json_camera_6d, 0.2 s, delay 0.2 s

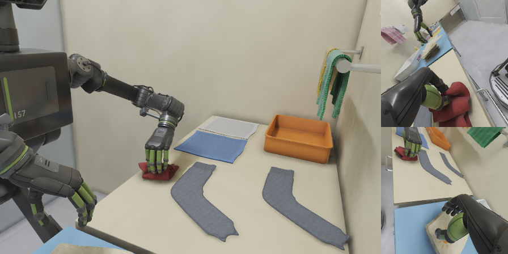R -240 170 519, -4 94 34, 93 -9 36, 48, tips 15 15 124, 21 78 126, 4 78 125, -13 79 121, -27 81 109. L -125 136 893, -10 98 16, 27 -13 95, 5, tips 14 -30 125, 22 -49 125, 4 -51 126, -13 -49 122, -28 -49 109. Base. Camera 1293, 5 -94 -34
{"right": {"position": [-0.240, 0.170, 0.519], "rotation": [-0.369, -0.330, 0.869, 0.928, -0.088, 0.361], "gripper": 0.048, "thumb": [0.015, 0.015, 0.124], "index": [0.021, 0.078, 0.126], "middle": [0.004, 0.078, 0.125], "ring": [-0.013, 0.079, 0.121], "little": [-0.027, 0.081, 0.109]}, "left": {"position": [-0.125, 0.136, 0.893], "rotation": [-0.956, -0.142, 0.257, 0.275, -0.126, 0.953], "gripper": 0.005, "thumb": [0.014, -0.030, 0.125], "index": [0.022, -0.049, 0.125], "middle": [0.004, -0.051, 0.126], "ring": [-0.013, -0.049, 0.122], "little": [-0.028, -0.049, 0.109]}, "base": [0.000, 0.000, 0.000]}

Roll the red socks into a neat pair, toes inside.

{"right": {"position": [-0.240, 0.170, 0.519], "rotation": [-0.369, -0.331, 0.868, 0.928, -0.088, 0.361], "gripper": 0.048, "thumb": [0.015, 0.015, 0.124], "index": [0.021, 0.078, 0.125], "middle": [0.004, 0.079, 0.125], "ring": [-0.013, 0.079, 0.121], "little": [-0.028, 0.081, 0.109]}, "left": {"position": [-0.120, 0.113, 0.898], "rotation": [-0.945, -0.152, 0.289, 0.282, 0.069, 0.957], "gripper": 0.000, "thumb": [0.016, -0.050, 0.119], "index": [0.020, -0.040, 0.121], "middle": [0.004, -0.046, 0.123], "ring": [-0.013, -0.048, 0.122], "little": [-0.028, -0.049, 0.109]}, "base": [0.000, 0.000, 0.000]}
